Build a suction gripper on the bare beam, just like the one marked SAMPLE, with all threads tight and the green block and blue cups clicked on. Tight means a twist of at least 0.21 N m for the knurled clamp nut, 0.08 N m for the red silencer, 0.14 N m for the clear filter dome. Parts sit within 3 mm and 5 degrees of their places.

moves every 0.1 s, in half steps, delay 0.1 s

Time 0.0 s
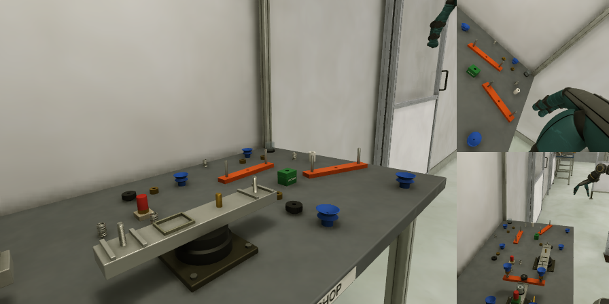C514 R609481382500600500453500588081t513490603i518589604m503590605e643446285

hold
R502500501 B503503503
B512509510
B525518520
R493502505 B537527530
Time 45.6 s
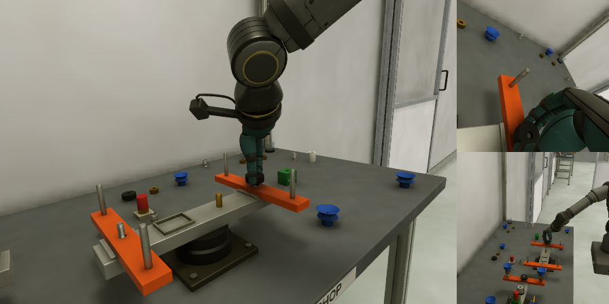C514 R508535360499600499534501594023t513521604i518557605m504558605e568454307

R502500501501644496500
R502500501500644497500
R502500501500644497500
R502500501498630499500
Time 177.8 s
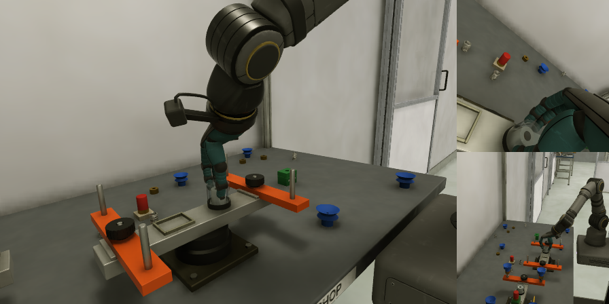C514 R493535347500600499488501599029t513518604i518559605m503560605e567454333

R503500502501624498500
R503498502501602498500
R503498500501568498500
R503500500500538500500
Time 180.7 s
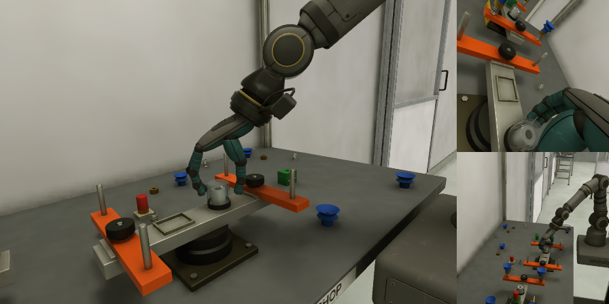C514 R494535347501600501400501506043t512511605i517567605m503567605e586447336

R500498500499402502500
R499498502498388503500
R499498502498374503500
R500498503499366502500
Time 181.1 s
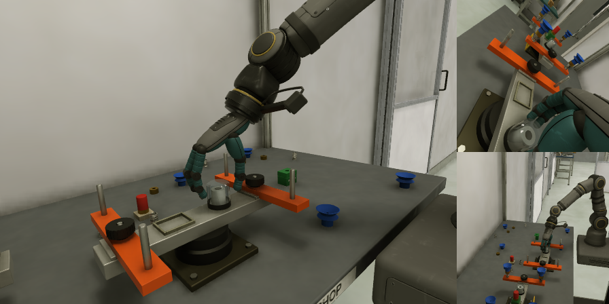C514 R494535346501600501411501454043t512511605i517567605m503567605e580450343

R502498504499362502500
R503500505498362499500
R503500505498362499500
R501502506500362500500
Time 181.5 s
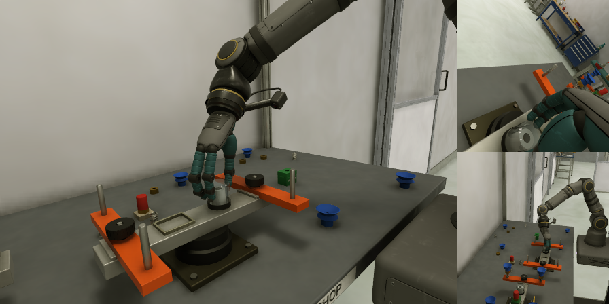C514 R494534347500600501468500405043t512511605i517567605m503567605e567458354

R502500504500364500500
R501500506500364500500
R500500503501364498500
R500500503501380498500
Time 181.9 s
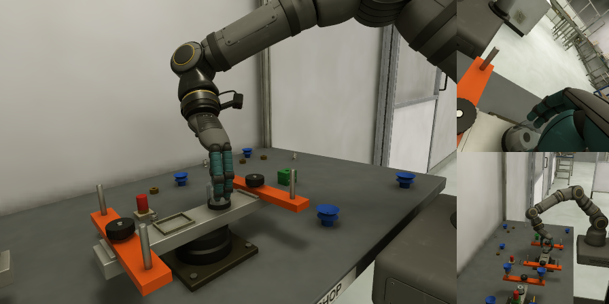C514 R494535347499600500543500410043t512511605i517567605m503567605e554470357

R499500502501404498500
R502500501503438500500
R502500501503466500500
hold
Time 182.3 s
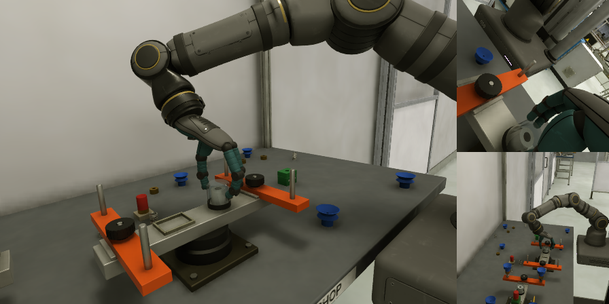C514 R494535347500600500582500443043t512511605i517567605m503567605e547475354

R502500501500496500500
hold
hold
R502498501t500505500i500496500m500496500
Rt500506500i500495500m500495500
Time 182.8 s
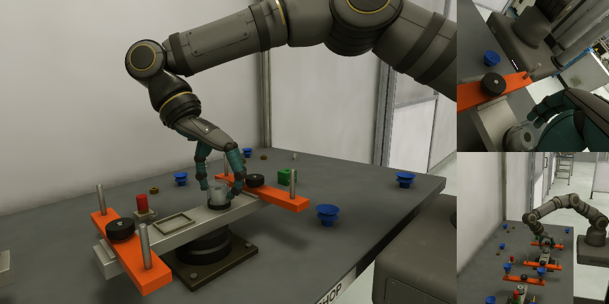C514 R494535347500600500584500446043t512511605i517567605m503567605e547475354

Ri500495500m500495500
Rt500505500i500495500m500495500
Rt501500500i500498500m500498500
R502498501500502500500t500504499i500498499
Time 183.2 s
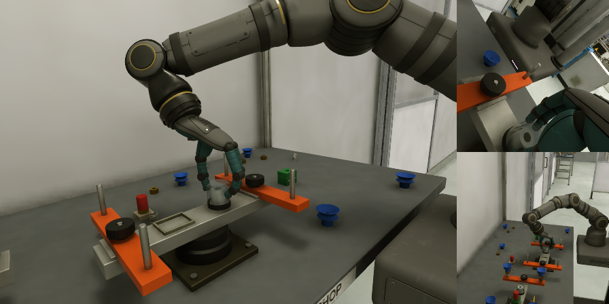C514 R494535347500600500584500446032t513516605i517561605m503561605e547475354

R502500501500506500500t501508498i500496499m500499499
R502500501500516500500t501512498i500494499m500497499
R503498500500550500500
R503498500500588500500t501511498i500493499m500495499
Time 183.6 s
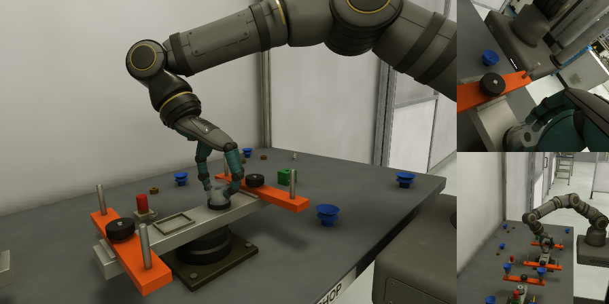C514 R494535347500600500581500442030t513518604i518560605m503561605e548475355

R503498500500620500500t501512498
R503498500500632500500i500493499e573432507
R501498498499638502500t501513497i499492498
R501498498499638502500t501514497m501495499
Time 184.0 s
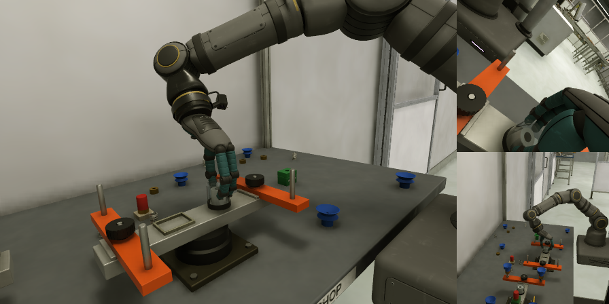C514 R494535347500600501532501405029t512518604i518559605m503560605e559465357

R501498498499638502500
R500498500500638500500
R500498500500638500500
R500498500500638500500
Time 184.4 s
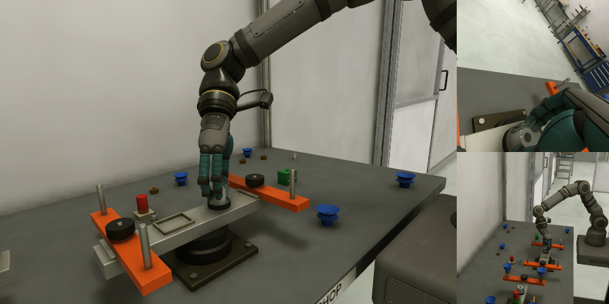C514 R494535346500600501456501410029t512518604i517559605m504560605e573454350

R499500502500636500500
R500500503500632500500
R500500503502614501500
R500498503502592501500
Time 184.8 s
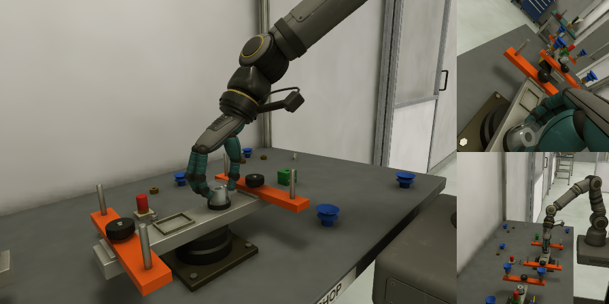C514 R494535346501600500406501465029t512518604i517559605m504561605e583448339

R500498503502574501500
R500500503500564500500
R502500501500562500500t502512497m500493498
R502500501500562500500
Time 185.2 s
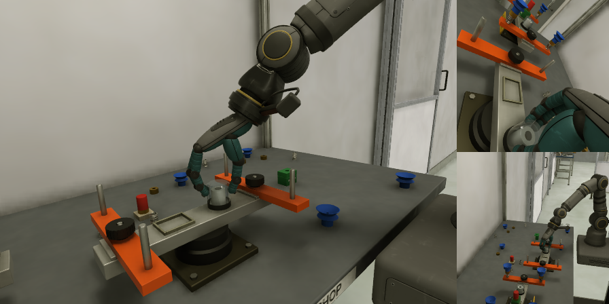C514 R494535346501600500400501509029t512519604i518560605m504561606e586447335

R502500501500562500500
R500500503503562500500
R500500503503574500500
R499500504504596498500
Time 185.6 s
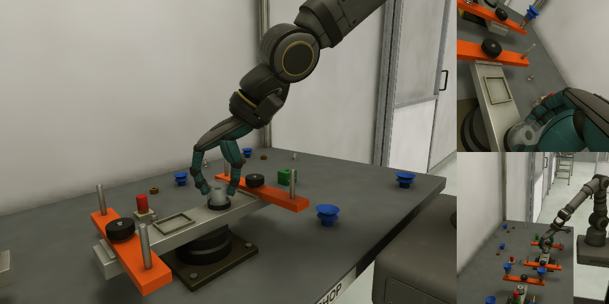C514 R494535346500600498409501542029t513520604i517561605m504561606e585447334

R499498504503618500500
R499498504504632498500
R499498504503636500500
R499498504504638498500
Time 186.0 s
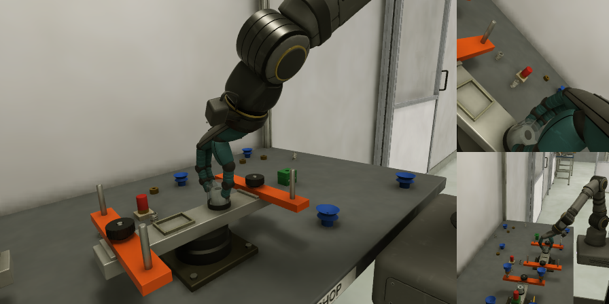C514 R493535347500600498452501588029t514519604i517561605m504561605e575450333

R501500506501638498500
R502500504501638498500
R502500504501626498500
R503498502501604498500
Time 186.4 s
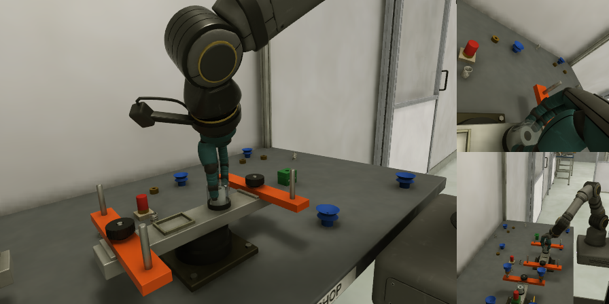C514 R493535347499600499528501596029t514518604i517560605m504560605e559459332

R503498502501572498500
R503498502500540500500
hold
R502498501
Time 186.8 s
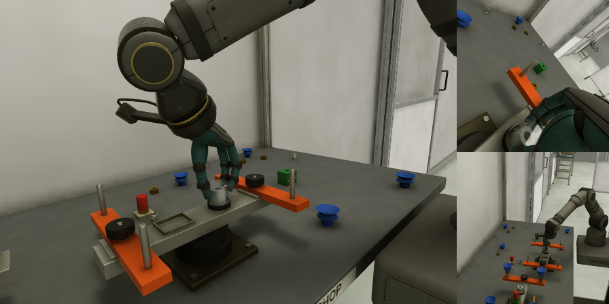C514 R493535347500600500563500577029t514518604i517559605m504560605e553463333

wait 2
Rt499511498i500494499m500496499
Rt500504500i500498500m500498500
Rt500499500i500501500m500501500
R502500501500492500500t500499500i500501500m500501500
R502500501500458500500t500498500i500502500m500502500
R500500500500416500500t500498500i500502500m500502500
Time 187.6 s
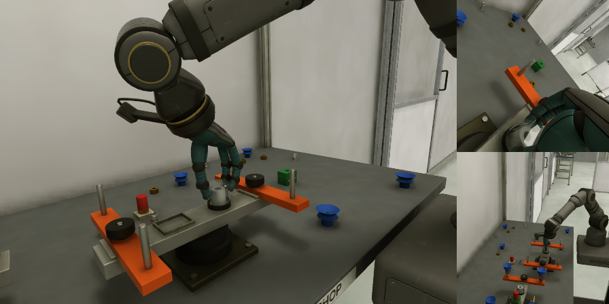C514 R493535347500600500562500578032t514516604i518561605m504561606e554463332

R501498498500382500500t500495500i500505500m500506500
R501498498500366500500
R501498498500362500500t499497500
R503498500500362500500i500502500
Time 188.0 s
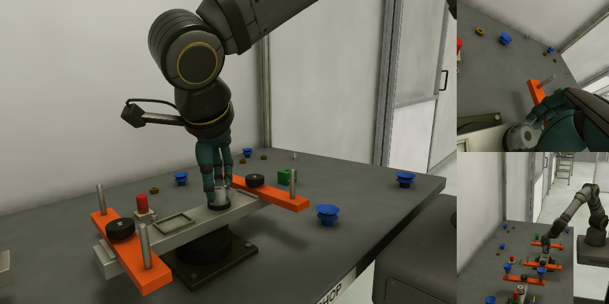C514 R493535347500600500505500600041t514512605i518566605m504567606e567454332

R503498500500364500500
R503498500499366502500
R503498500499380502500
R503498500499394502500
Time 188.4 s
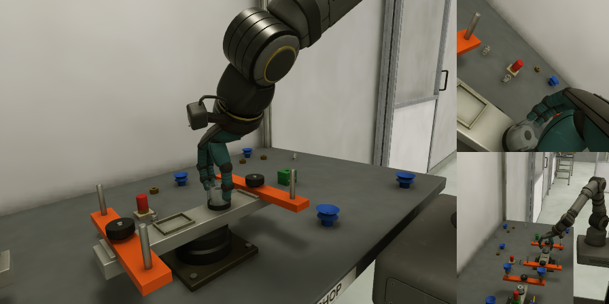C514 R493535347501600500434501575043t513511605i518567605m504567606e581448333

R503498500499408502500
R502498501499420502500
R499498504499428502500
R499498504500434500500
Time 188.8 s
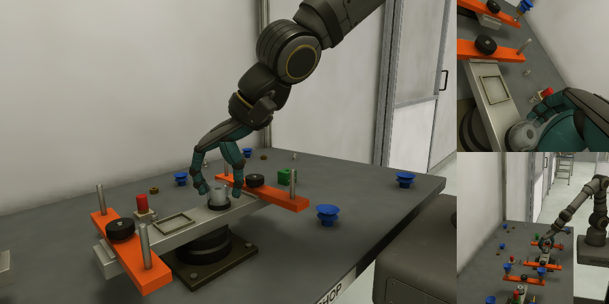C514 R494535346501600500406501533043t513511605i518567605m504567606e586447334

R501498506500436500500
R500498503500432500500
R502498501499420502500
R500498500499406502500
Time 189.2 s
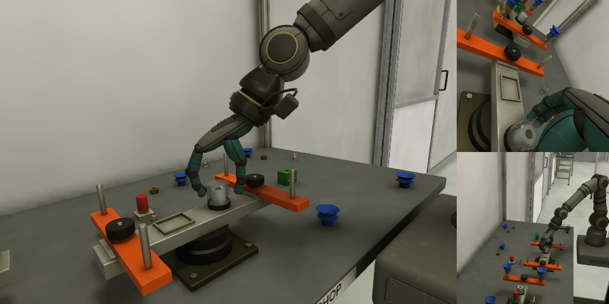C514 R494535347502600501400502497043t513511605i518567605m504567606e585448337

R499496502498392503500
R499496502498378503500
R500498503498368503500
R502500504499362502500
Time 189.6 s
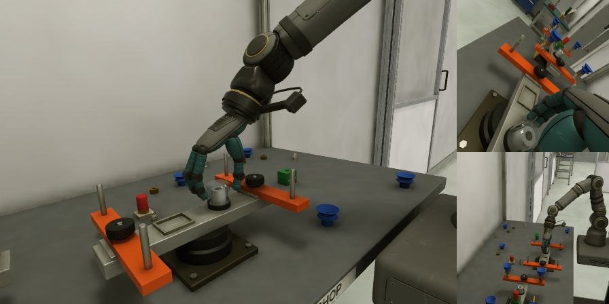C514 R494535346501600501419501441043t513511605i518567605m504567606e577451346

R503500505500362500500
R502500504500362500500
R502500504500362500500
R501500506498362499500
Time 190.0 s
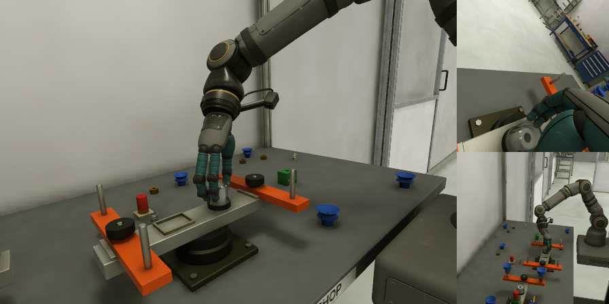C514 R494535347499600501484501401043t513511605i518567605m504567606e564460356

R501500506501364498500
R501500506501364498500
R500502503501382498500
R500500503501404498500
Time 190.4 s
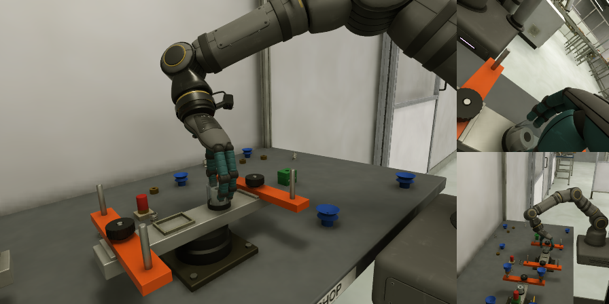C514 R494535347499600500557500418043t513511605i518567605m504567606e551472357

R502500501501438498500
hold
hold
R502500501500496500500
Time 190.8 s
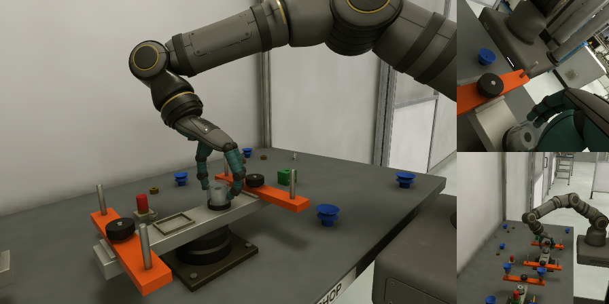C514 R494535347500600500582500442043t513511605i518567605m504567606e548475355

hold
hold
hold
Rt500505500i500496500m500495500
Rt500506500i500495500m500494500
